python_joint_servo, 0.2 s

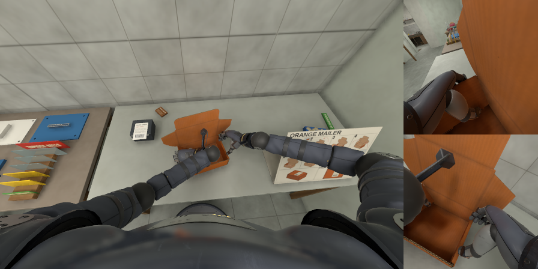R joints 45 49 -86 100 35 -26 55, 467 -121 97, -10 31 -95, 92 38 3, 71, tips 17 3 124, 21 89 125, 4 88 125, -12 89 121, -28 91 109. L joints 20 -1 -58 71 -24 -113 155, 443 96 49, 39 18 -90, 17 -98 -12, 50, tips 15 -14 124, 21 -80 125, 4 -78 125, -12 -78 122, -28 -81 109. Torso joints 849. Base. Head 0 58. Camera 117 0 766, 53 0 -85, 0 -100 0
right.servo_j([0.782, 0.860, -1.498, 1.750, 0.612, -0.457, 0.959])
right.gripper.move(0.071)
right.move_thumb(0.017, 0.003, 0.124)
right.move_index(0.021, 0.089, 0.125)
right.move_middle(0.004, 0.088, 0.125)
right.move_ring(-0.012, 0.089, 0.121)
right.move_little(-0.028, 0.091, 0.109)
left.servo_j([0.344, -0.019, -1.009, 1.241, -0.423, -1.975, 2.704])
left.gripper.move(0.050)
left.move_thumb(0.015, -0.014, 0.124)
left.move_index(0.021, -0.080, 0.125)
left.move_middle(0.004, -0.078, 0.125)
left.move_ring(-0.012, -0.078, 0.122)
left.move_little(-0.028, -0.081, 0.109)
torso.move(0.849)
base.move(0.000, 0.000, 0.000)
head.move(-0.002, 1.011)

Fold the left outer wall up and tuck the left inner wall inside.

right.servo_j([0.735, 0.850, -1.473, 1.731, 0.548, -0.437, 0.985])
right.gripper.move(0.069)
right.move_thumb(0.015, 0.005, 0.125)
right.move_index(0.021, 0.088, 0.125)
right.move_middle(0.004, 0.088, 0.126)
right.move_little(-0.028, 0.092, 0.108)
left.servo_j([0.348, -0.023, -1.008, 1.231, -0.422, -1.971, 2.705])
left.gripper.move(0.045)
left.move_thumb(0.015, -0.017, 0.124)
left.move_index(0.021, -0.078, 0.125)
left.move_middle(0.004, -0.072, 0.125)
left.move_ring(-0.012, -0.070, 0.122)
left.move_little(-0.028, -0.080, 0.109)
